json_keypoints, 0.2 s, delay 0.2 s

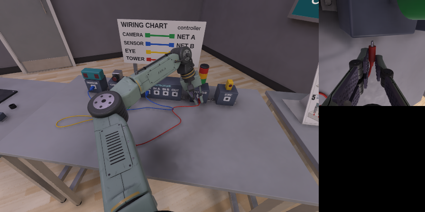R 820 -146 58, -3 -45 -89, -4 -89 46, 11. Base. Camera 240 7 505, 76 6 -65, 8 -100 0
{"arm": {"points": [823.8, -91.3, 164.7, 820.7, -132.1, 50.8, 819.4, -159.5, 64.8]}, "base": [0.0, 0.0, 0.000]}

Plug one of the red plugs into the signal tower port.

{"arm": {"points": [840.9, -94.5, 163.9, 837.8, -139.8, 52.4, 837.1, -157.6, 61.4]}, "base": [0.1, 0.0, 0.000]}
